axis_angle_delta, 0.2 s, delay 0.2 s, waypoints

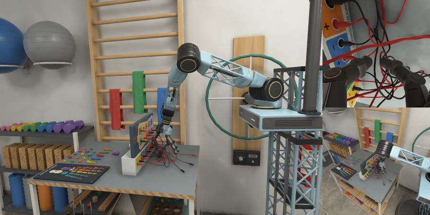R 702 -150 904, 26 5 -96, -95 21 -25, 14, tips 0 -20 176, 30 125 157, 0 17 178, -30 125 157. Camera 542 1211 1394, 10 -98 -15, -99 -10 -4

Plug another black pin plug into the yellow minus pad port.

position: 0.0 0.0 0.0; rotation: 0.10 0.91 -0.41 0.5; gripper: 0.3; thumb: 0.0 0.6 0.0; index: 0.0 0.0 0.0; middle: 0.0 -0.6 0.0; ring: 0.0 0.0 0.0
